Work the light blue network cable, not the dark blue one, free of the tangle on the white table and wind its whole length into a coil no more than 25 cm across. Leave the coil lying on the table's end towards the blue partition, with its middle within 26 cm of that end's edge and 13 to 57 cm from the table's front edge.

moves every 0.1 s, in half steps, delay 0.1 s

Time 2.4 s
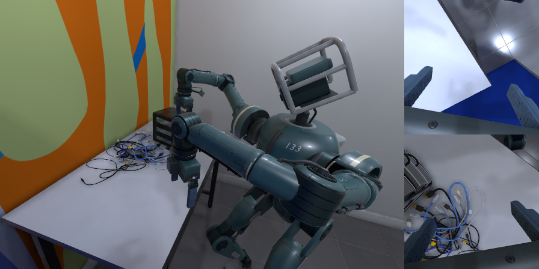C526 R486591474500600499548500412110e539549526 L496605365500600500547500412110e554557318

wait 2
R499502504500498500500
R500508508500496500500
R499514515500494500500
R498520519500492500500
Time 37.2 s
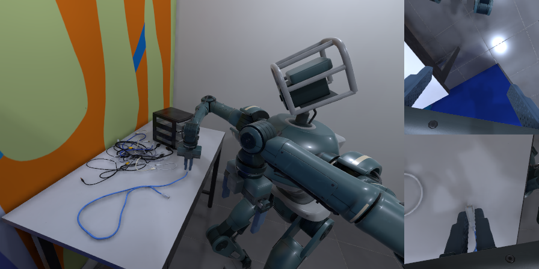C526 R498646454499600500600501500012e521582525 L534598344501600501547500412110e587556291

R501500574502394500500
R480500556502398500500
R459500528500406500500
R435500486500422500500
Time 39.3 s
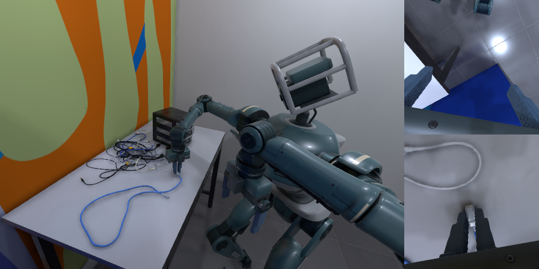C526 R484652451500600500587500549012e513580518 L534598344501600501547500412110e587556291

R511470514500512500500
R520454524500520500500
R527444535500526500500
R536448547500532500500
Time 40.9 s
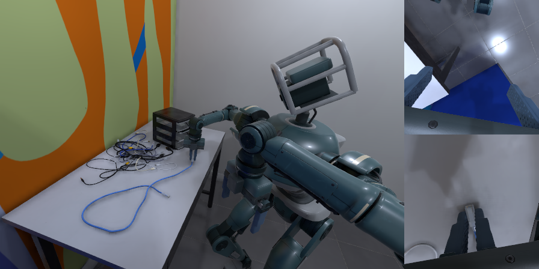C526 R503651482500600500600500494012e556595535 L534598344500600500547500412110e587555291

hold
hold
R500500498500500500523
hold
R500500500
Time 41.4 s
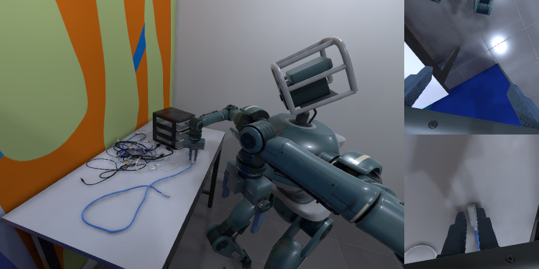C526 R503651482500600500600500494021e556595535 L534598344501600500547500412110e587556291

hold
R500498500
R500484498
R496466493500498500500
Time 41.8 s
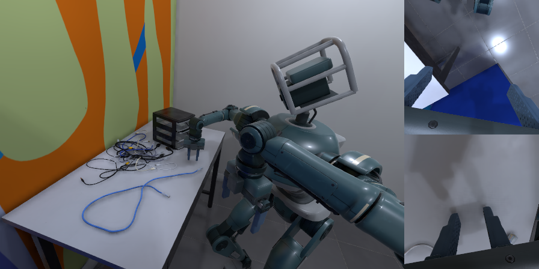C526 R503651482500600500600500494035e556595535 L534598344501600500547500412110e587556291

R490448474500488500500
R480442449500474500500
R468456417500456500500
R458472391500444500500
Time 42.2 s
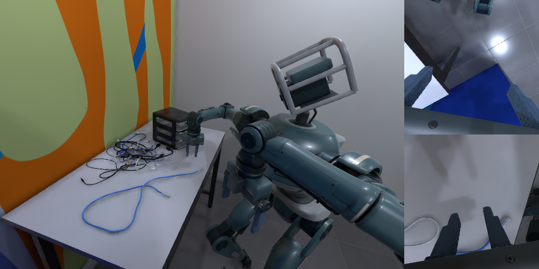C526 R500641474500600500600500507035e548593534 L534598344500600500547500412110e587556291

R453482378500438498500
R453486378500436498500
R453494378500438500500e373432405
R450502376500442500500
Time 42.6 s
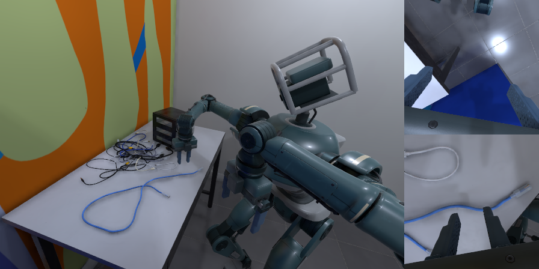C526 R490637449501600500587499550035e518579522 L534598344500600500547500412110e587555291

R448508377498444500500
R451514378498446500500
R456520391498452500500
R464524406498460500500
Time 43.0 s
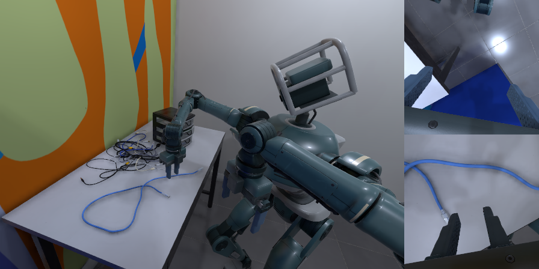C526 R480639424500600501561499579035e496569498 L534598344500600500547500412110e587556291

R475530438498474500500
R484532467498486500500
R491522490
hold
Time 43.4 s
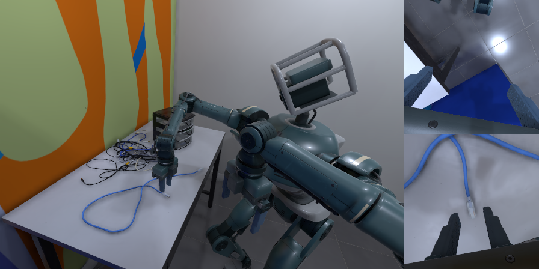C526 R475644412501600500546499589035e489570483 L534598344500600500547500412110e587556291

hold
hold
hold
R501510498500502500500
R503520495500504502500
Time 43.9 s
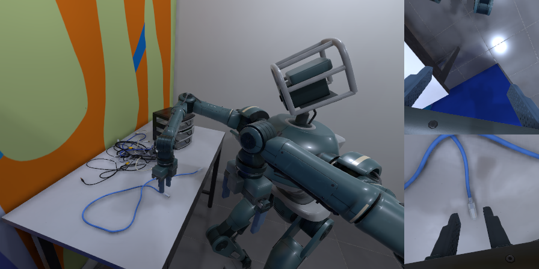C526 R475645412500600500547500588035e489570483 L534598344501600501547500412110e587556291

R501530494
R501532496498502500500e496506491
R501530498
R500524500
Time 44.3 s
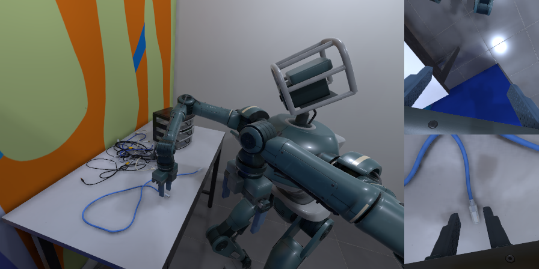C526 R476650411500600500549500587035e488572481 L534598344501600501547500412110e587556291

R500514500
hold
hold
R500500500500500500466
hold
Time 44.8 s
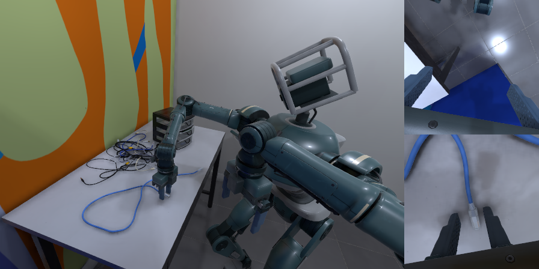C526 R476653411500600500549500587035e488573481 L534598344501600501547500412110e587555291

hold
hold
hold
hold
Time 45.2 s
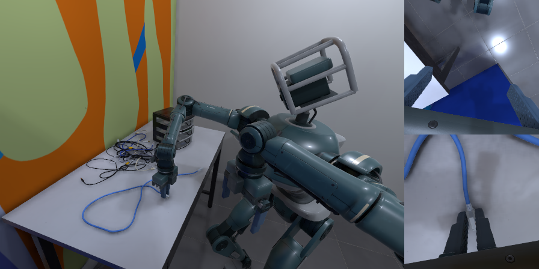C526 R476653411500600500549500587012e488573481 L534598344501600501547500412110e587555291

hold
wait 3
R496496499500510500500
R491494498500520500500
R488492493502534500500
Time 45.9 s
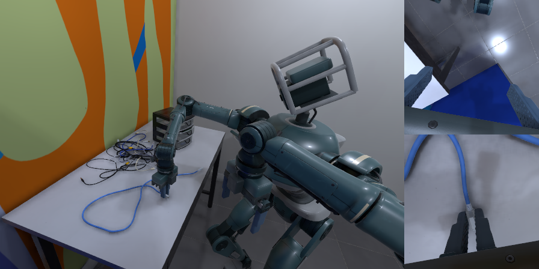C526 R475653411500600500553500585012e488573481 L534598344501600500547500412110e587555291

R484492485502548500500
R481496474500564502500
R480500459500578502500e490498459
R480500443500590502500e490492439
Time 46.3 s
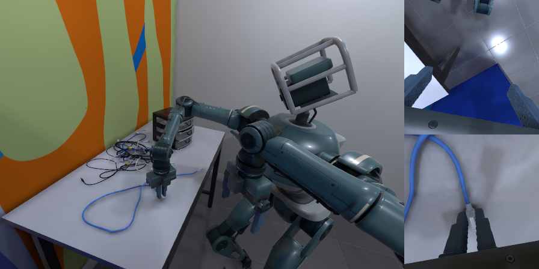C526 R472652407500600500581500559013e487573477 L534598344501600500547500412110e587555291

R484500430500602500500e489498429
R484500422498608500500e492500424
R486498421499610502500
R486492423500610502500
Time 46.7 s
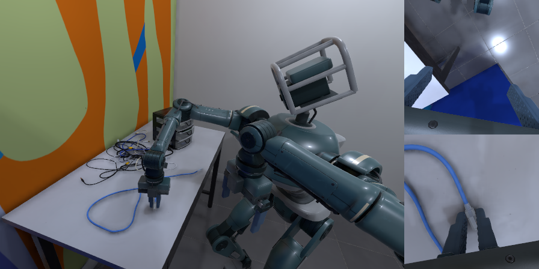C526 R468652392500600500599500490015e485573463 L534598344500600500547500412110e587555291

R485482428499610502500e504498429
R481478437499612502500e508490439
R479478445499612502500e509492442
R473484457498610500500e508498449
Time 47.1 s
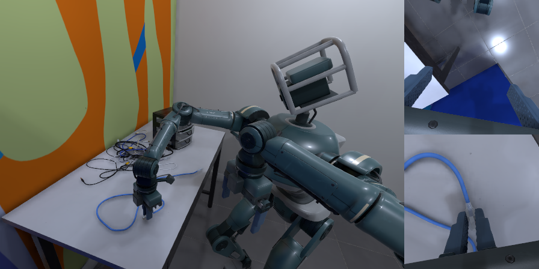C526 R465648378500600501562501421012e486572448 L534598344501600500547500412110e587556291

R468494468498610500500e509502459
R459500485500610502500e508504465
R451500501500610502500e505506478
R440500526499608502500e499506502
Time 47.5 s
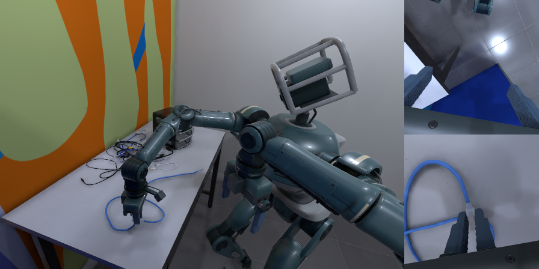C526 R457647372500600501487501401012e488572438 L534598344501600500547500412110e587556291

R433500549498606500500e494506520
R434500571498596500500e490500537
R442500586500584502500e490494552
R455498599500570502500e487490569
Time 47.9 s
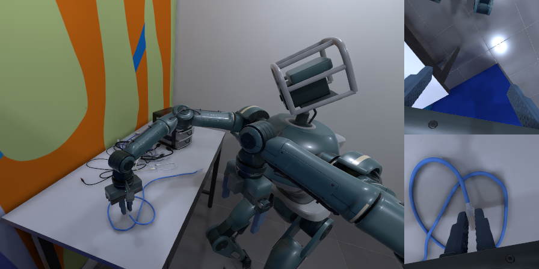C526 R444647383500600500424500435012e487573441 L534598344501600501547500412110e587556291

R467498606500560500500e493484582
R481500611500550500500e496482589
R490500605500536500500e502482586
R495502573500510500500e502494559
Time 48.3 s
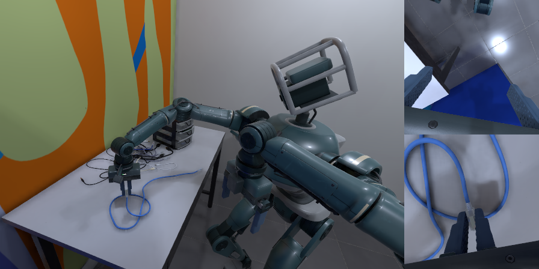C526 R438647406499600500404499471012e485570457 L534598344501600501547500412110e587556291

R497504530500480500500
R494510475502444501500
R491512434500418502500
R491512418500410502500
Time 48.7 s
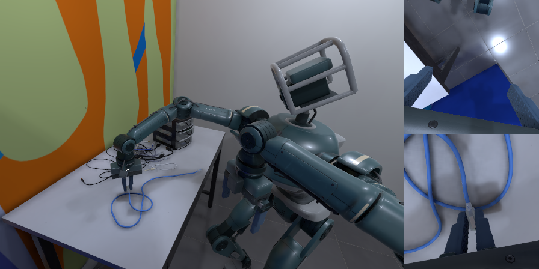C526 R437648408499600500414499450012e485571464 L534598344501600500547500412110e587556291

R492512422500416502500e503520425
R493510434500428502500
R493508446500442502500
R495506462500458502500
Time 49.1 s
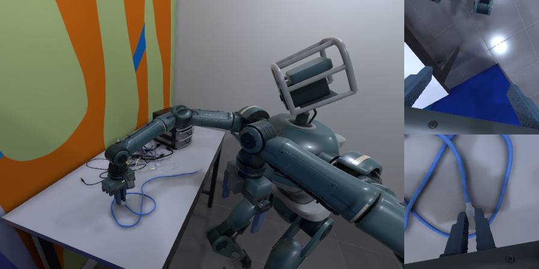C526 R435650393498600499454499411012e485576448 L534598344501600500547500412110e587556291

R498504476500472502500
R497500488498486500500
R499500496
hold
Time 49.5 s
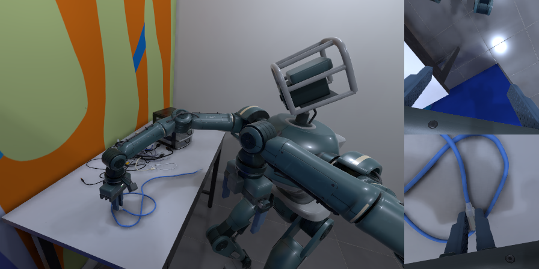C526 R434651389497600499470498405012e486578443 L534598344501600500547500412110e587556291

hold
R500500500500500500525
hold
hold
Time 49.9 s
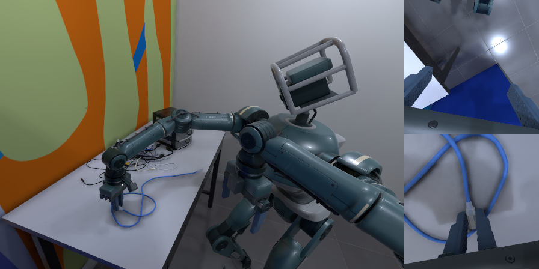C526 R435651389497600498470498405018e486579443 L534598344501600501547500412110e587556291

hold
hold
hold
R500498500
R500484498
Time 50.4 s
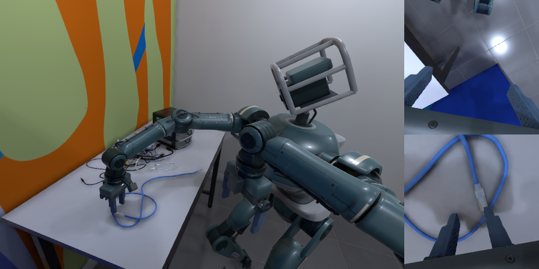C526 R435651389497600498470498405037e486579443 L534598344501600501547500412110e587556291

R500464498
R505440505500504502500
R518428514502510500500
R542442539500524500500e498440570
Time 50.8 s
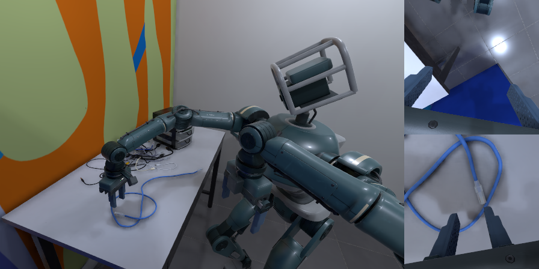C526 R435642389497600499468498405037e486575444 L534598344501600501547500412110e587556291

R564466563500534498500e501444600
R581482582500542498500e509450615
R588484588501546496500
R593486591501548496500
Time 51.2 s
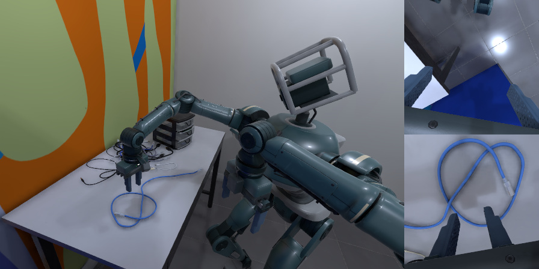C526 R449635402497600499446498416037e487563463 L534598344501600501547500412110e587556291

R592486593501548498500
R593490591501550496500
R593492591501550496500e543518611
R594502593501550494500e547532606
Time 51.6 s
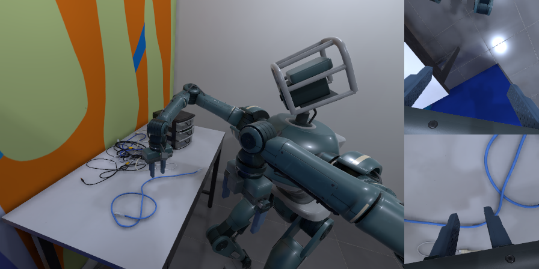C526 R468632421499600500420499440037e493560487 L534598344501600501547500412110e587556291

R592510593500550492500e558536606
R593516591502552489500e563558600
R593518591504552489500e571570594
R592520593504552489500
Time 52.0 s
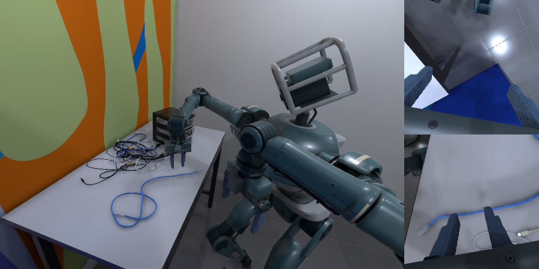C526 R488634440504600499404504472037e505568509 L534598344501600501547500412110e587556291

R591518592504552489500
R585524583504546491500
R572532569504538491500
R550536548504526493500
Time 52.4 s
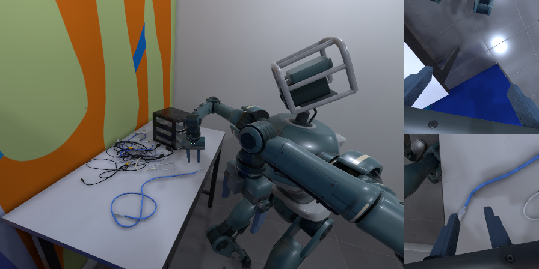C526 R506638458511599499401511506037e525583527 L534598344501600501547500412110e587555291

R531534528
R515524511501504498500
R505512505
hold
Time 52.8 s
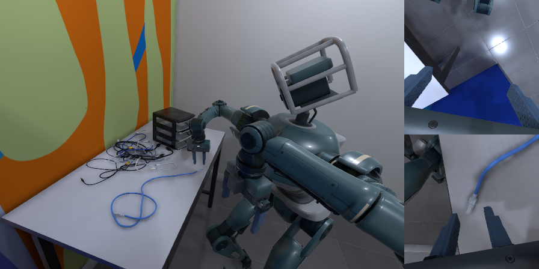C526 R512644463513599499402513515037e536589531 L534598344501600501547500412110e587555291

hold
R503508497500502500496
R507518494502504500500
R506526492502504500500
